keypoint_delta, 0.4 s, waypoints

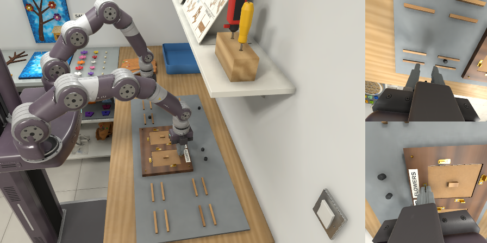R 16 868 872, 0 100 0, -95 0 -31, 2. L -157 801 1219, 1 100 0, 17 0 -99, 32. Base. Camera 1709, 2 62 78, 100 -3 0

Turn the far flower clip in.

R490505491484500509514500489 L501500500499501500499501500 B500500500
